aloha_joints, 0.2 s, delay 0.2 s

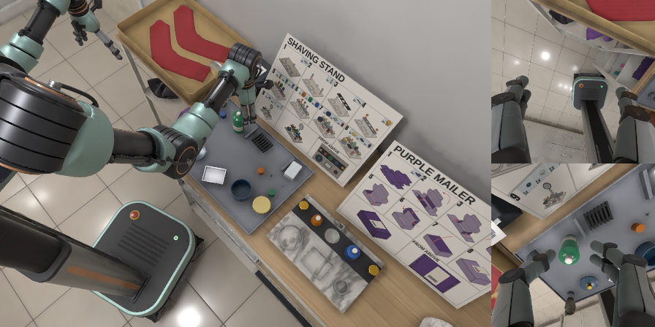R joints 21 7 71 6 -92 136, 530 -286 128, 0 0 -100, -75 -66 0, 51, tips 0 -35 145, 12 33 147, -12 33 146. L joints 14 -2 93 -2 -106 90, 489 232 189, 0 0 -100, 0 -100 0, 126, tips 0 75 145, 12 -74 147, -12 -74 147. Torso joints 918. Base. Camera 6 -570 1032, 36 20 -91, 47 -88 0
[0.245, -0.028, 1.615, -0.028, -1.859, 1.570, 1.00, 0.000, 0.075, 0.145, 0.012, -0.074, 0.147, -0.012, -0.074, 0.147, 0.365, 0.115, 1.237, 0.106, -1.602, 2.378, 0.41, 0.000, -0.035, 0.145, 0.012, 0.033, 0.147, -0.012, 0.033, 0.146, 0.918, 0.000, 0.000, 0.000]

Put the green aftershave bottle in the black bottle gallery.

[0.246, -0.021, 1.612, -0.022, -1.857, 1.570, 1.00, 0.000, 0.075, 0.145, 0.012, -0.074, 0.147, -0.012, -0.074, 0.147, 0.366, 0.110, 1.240, 0.102, -1.604, 2.379, 0.41, 0.000, -0.035, 0.146, 0.012, 0.034, 0.147, -0.012, 0.034, 0.146, 0.918, 0.000, -0.002, -0.001]
